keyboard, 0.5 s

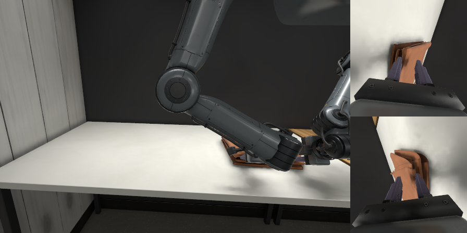R 487 308 631, 4 53 84, -3 85 -53, 36. L 283 309 641, 5 53 85, 3 -85 53, 36. Base. Camera 380, 1 26 97, 100 -2 0

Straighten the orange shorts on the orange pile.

R> a1 r21 s27 k6 L> a1 r21 s26 k6
